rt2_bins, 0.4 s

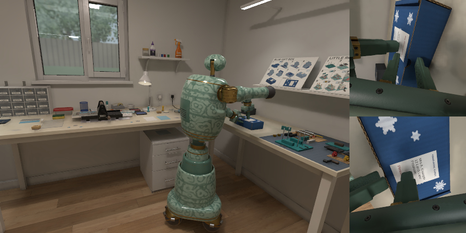R 499 9 85, 22 0 -98, 98 2 22, 0. L 445 15 70, 92 2 -39, -39 0 -92, 30. Base. Camera -712 -1257 501, 36 90 -26, 93 -36 4

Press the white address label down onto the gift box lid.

0 127 84 172 128 128 128 154 131 179 166 129 164 128 124 128 128 128
